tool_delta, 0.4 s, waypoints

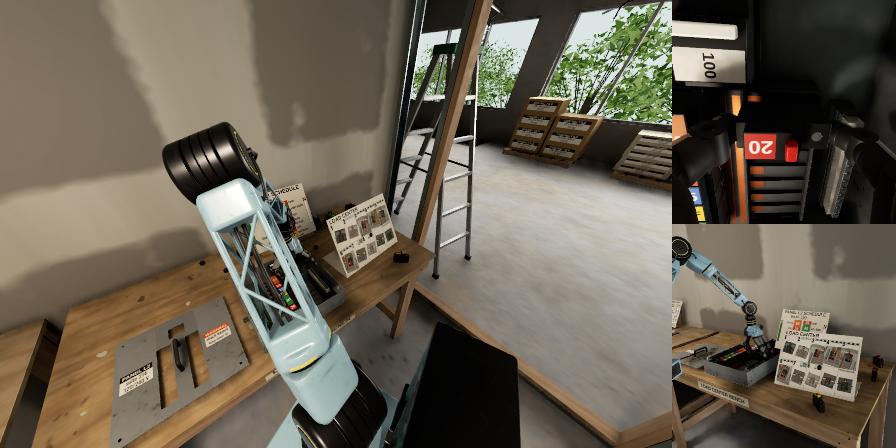R -195 734 714, 5 100 4, 80 -7 60, 69, tips 0 -48 176, 30 108 170, 0 44 178, -30 99 175. Base. Camera 836, 0 56 83, 100 0 0

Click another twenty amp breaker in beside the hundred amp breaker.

R504500516499500499486t500529494i500501500m500456486r500500500 B499500500
